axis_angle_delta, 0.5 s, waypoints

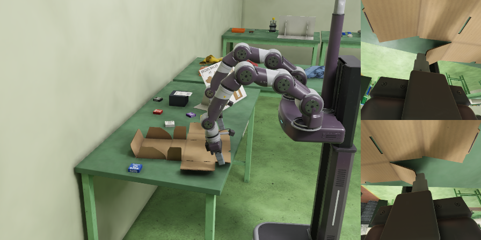R 433 -199 47, -32 7 -95, 2 -100 -8, 0. L 432 202 47, -31 -7 -95, -1 -100 8, 0. Base. Camera 441 1928 965, 10 -92 -38, -99 -11 0

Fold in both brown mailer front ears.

right position: 0.0 0.5 0.3; rotation: 0.91 0.42 0.00 0.6
left position: 0.0 -0.5 0.2; rotation: -0.90 0.43 -0.02 0.6
base: 0.0 0.0 0.0
